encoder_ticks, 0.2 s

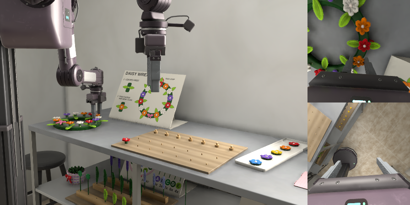R joints -31 120 23 122 -67 16 139, 393 -328 331, 0 0 -100, 0 -100 0, 110. L joints 2 3 72 83 24 -86 47, 168 604 41, -1 1 -100, 60 80 0, 33. Torso joints 850. Base. Camera 322 -1132 434, 9 98 -18, 100 -9 1
1699,3415,2309,3437,1291,2226,3633,110,2072,2080,2867,2994,2321,1070,2588,33,850,0,0,2048

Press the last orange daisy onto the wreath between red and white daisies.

1698,3415,2309,3437,1291,2226,3633,110,2066,2079,2854,2990,2326,1082,2595,23,850,0,0,2048
